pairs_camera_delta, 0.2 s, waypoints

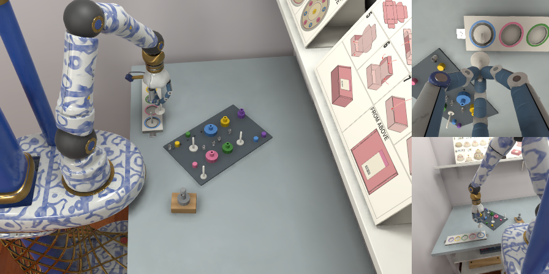R -167 -130 1547, 0 66 75, 40 -69 60, 3, tips 0 -10 145, 8 4 146, -8 5 146. Base. Camera 1220, 0 -65 -76

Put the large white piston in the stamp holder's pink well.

position x=-24 y=-25 z=+35 rotation rx=+0.3 ry=-0.2 rz=+0.1 grip=-3 thumb thumb_x=+0 thumb_y=+4 thumb_z=-2 index index_x=-7 index_y=-4 index_z=-4 middle middle_x=+7 middle_y=-4 middle_z=-4 | base forward=+0 left=+0 turn_left=+0.0
